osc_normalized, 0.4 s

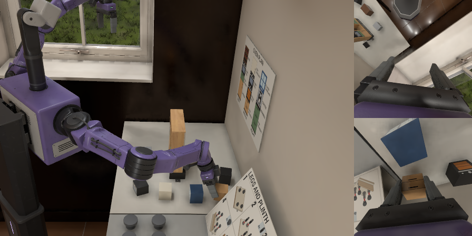R 470 -596 75, 22 -32 -92, 82 57 0, 56. L 527 200 565, 0 0 -100, 0 100 0, 94. Base. Camera -461 -1190 1069, 64 57 -51, 69 -72 5

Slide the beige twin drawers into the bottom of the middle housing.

[-0.056, 0.185, 0.572, 0.001, -0.005, 0.015, 0.03, 0.000, 0.000, 0.000, 0.000, 0.000, 0.000, -1.00, 0.000, 0.000, 0.000]
